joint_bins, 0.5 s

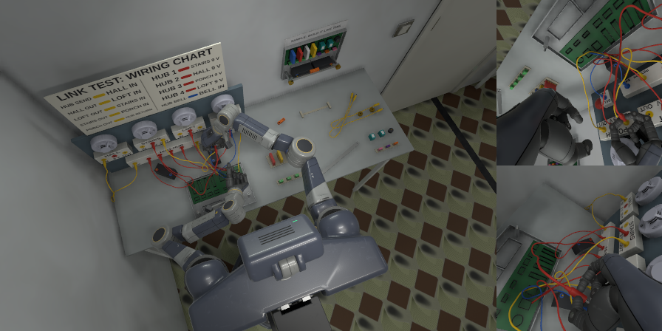R joints 0 85 -76 40 97 -76 -43, 594 53 239, -7 -14 -99, 16 98 -15, 1, tips 18 34 107, 19 55 108, 6 45 63, -10 43 56, -22 42 51. L joints 30 53 -88 126 10 -86 -102, 470 22 287, 99 -17 0, 4 26 97, 16, tips 15 -25 124, 15 -69 125, 6 -43 74, -10 -40 66, -21 -39 59. Torso joints 691. Base. Camera 17 76 1474, 34 -10 -93, -34 -94 -3

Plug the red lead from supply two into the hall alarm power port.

126 129 128 125 128 125 127 0 128 128 128 128 128 128 128 128 128 128 128 128 128 128 128 126 128 129 127 128 127 129 43 128 128 128 128 128 128 128 128 128 128 128 128 128 128 128 128 128 128 128
